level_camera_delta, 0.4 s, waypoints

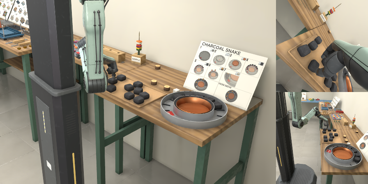R -145 760 1769, 28 94 -20, 60 -1 80, 30, tips 20 22 149, 20 90 150, 8 53 89, -13 48 79. Base. Camera 836, 1 43 90, 100 -3 0

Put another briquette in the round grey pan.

R497505500500500501501t500500500i500499500m500500500r500500500 B500500500
